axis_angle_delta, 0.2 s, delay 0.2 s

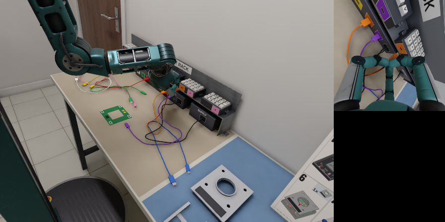R 501 -83 108, 65 -1 -76, 38 -86 33, 1, tips 0 -9 136, 6 3 135, -9 5 136. Base. Camera -30 -603 554, 56 57 -60, 76 -64 9

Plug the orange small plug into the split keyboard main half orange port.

position: 0.9 0.1 -0.1; rotation: 0.54 0.14 0.83 0.4; gripper: 0.0; thumb: 0.0 0.6 -0.4; index: -0.6 -0.3 -0.4; middle: 0.7 -0.4 -0.5
